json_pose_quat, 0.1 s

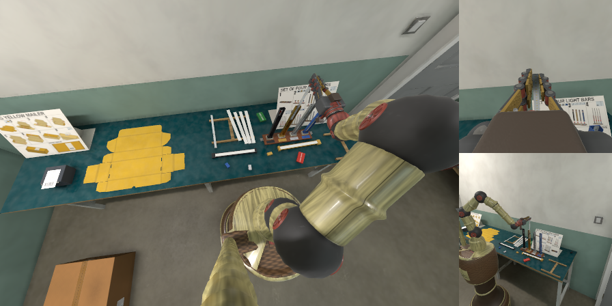R 574 -304 1235, 100 0 1, 0 -100 -4, 14. Base. Head -9 64. Camera 35 179 1724, 43 -6 -90, -15 -99 0
{"arm": {"position": [0.574, -0.304, 1.235], "rotation": [0.014, -0.702, 0.014, -0.712], "gripper": 0.014}, "base": [0.000, 0.000, 0.000], "head": [-0.151, 1.121]}

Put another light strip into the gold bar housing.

{"arm": {"position": [0.573, -0.302, 1.212], "rotation": [0.014, -0.703, 0.014, -0.711], "gripper": 0.007}}
